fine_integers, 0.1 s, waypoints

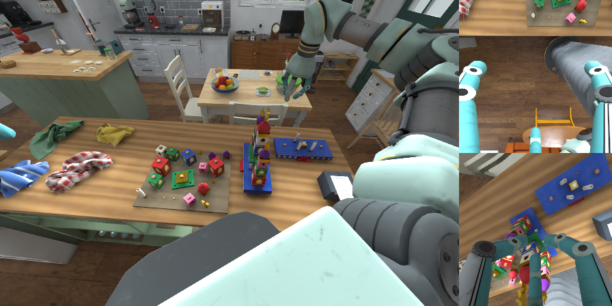R 500 -496 360, 11 -3 -99, -99 -1 -11, 27, tips 0 -22 146, 19 11 147, -19 11 146. L 371 258 532, 0 0 -100, 0 -100 0, 142, tips 0 82 147, 71 -41 147, -71 -41 147. Base. Head -26 49. Camera 95 -35 671, 58 -28 -76, -44 -90 0
49967,-49585,35967,-21885,21749,-1503,2720,0,-2153,14614,1903,1084,14673,-1859,1052,14609,37099,25839,53233,31408,22,-41,14210,0,8201,14657,7109,-4105,14653,-7109,-4104,14653,0,0,0,-4516,8619

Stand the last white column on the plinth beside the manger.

50118,-46496,38510,-21551,22227,-1428,2782,0,-2163,14613,1910,1064,14677,-1919,1082,14607,37106,25853,53232,31396,25,-22,14210,0,8201,14657,7110,-4105,14652,-7109,-4104,14653,-30,-12,-1,-4331,8594
